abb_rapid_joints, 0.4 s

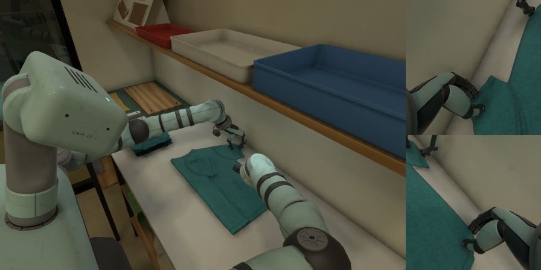R joints 111 42 -94 85 -144 69 -117, 691 -50 16, 7 0 -100, 100 2 7, 21, tips 12 23 104, 18 57 105, 3 56 105. L joints 82 42 -37 59 85 -75 18, 760 199 15, 0 0 -100, -89 46 0, 21, tips 13 -22 104, 18 -56 105, 3 -56 105. Torso joints 95. Base. Camera 213 -346 609, 47 67 -57, 82 -58 -1
T_ROB_R: MoveAbsJ [111.1,42.3,-94.0,84.8,-143.5,69.3,-117.2], vmax, fine, tool0;
T_ROB_R: g_MoveTo 21.3;
T_ROB_R: Set_thumb [12.5,22.5,104.3];
T_ROB_R: Set_index [17.6,56.6,105.4];
T_ROB_R: Set_middle [3.2,56.3,105.1];
T_ROB_L: MoveAbsJ [82.1,42.4,-36.9,58.7,84.6,-75.0,17.7], vmax, fine, tool0;
T_ROB_L: g_MoveTo 21.1;
T_ROB_L: Set_thumb [12.8,-22.5,104.1];
T_ROB_L: Set_index [17.8,-56.1,105.2];
T_ROB_L: Set_middle [3.5,-56.3,105.0];
Set_torso [94.9];
Set_base [0.0,0.0,0.0];

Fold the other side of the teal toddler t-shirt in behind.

T_ROB_R: MoveAbsJ [110.7,42.0,-94.1,84.4,-143.8,69.0,-117.0], vmax, fine, tool0;
T_ROB_R: g_MoveTo 21.6;
T_ROB_R: Set_thumb [12.3,22.3,104.4];
T_ROB_R: Set_index [17.3,56.4,105.0];
T_ROB_R: Set_middle [3.3,56.1,105.2];
T_ROB_L: MoveAbsJ [82.0,42.1,-36.9,57.9,84.4,-74.5,17.0], vmax, fine, tool0;
T_ROB_L: g_MoveTo 21.2;
T_ROB_L: Set_thumb [12.8,-22.8,104.2];
T_ROB_L: Set_index [17.9,-55.5,105.3];
T_ROB_L: Set_middle [3.4,-56.7,105.2];
Set_base [0.2,0.0,0.0];
